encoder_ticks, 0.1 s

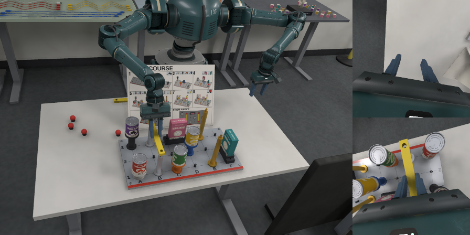R joints 88 52 -98 81 -103 60 34, 609 -332 149, 40 0 -91, 0 -100 0, 21. L joints 106 57 -120 116 -89 72 57, 402 254 140, -1 0 -100, 1 -100 0, 52. Torso joints 424. Base. Camera 1367 -590 934, -70 31 -65, 30 95 12
3050,2636,934,2972,876,2733,2437,21,3257,2698,686,3365,1040,2870,2694,52,424,0,0,2048

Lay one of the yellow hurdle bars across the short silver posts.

3043,2635,932,2971,871,2725,2440,1,3257,2698,686,3365,1040,2870,2694,52,424,0,0,2048
